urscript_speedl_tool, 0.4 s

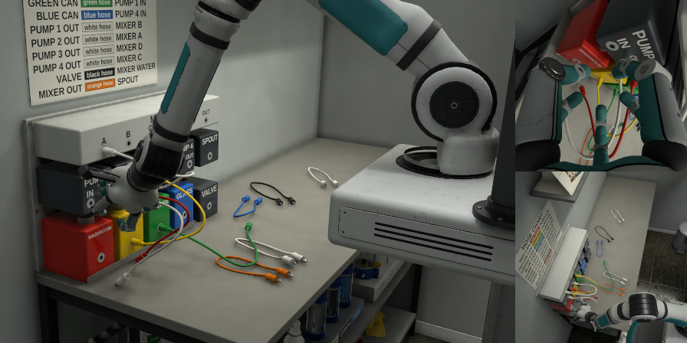R -275 439 1178, -45 61 65, 73 -17 66, 56, tips 0 -36 147, 34 -11 147, 21 29 146, -21 29 146, -34 -11 146. Base. Camera 641, 1 29 96, 100 -3 0

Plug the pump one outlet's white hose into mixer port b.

speedl(in_tool([-0.193, -0.052, 0.149, 0.05, -0.84, 0.64]), a=5)
rq_move(164)
set_thumb([0.000, 0.000, 0.000])
set_index([0.000, 0.000, 0.000])
set_middle([0.000, 0.000, 0.000])
set_ring([0.000, 0.000, 0.000])
set_little([0.000, 0.000, 0.000])
set_base([0.000, 0.000, 0.000])
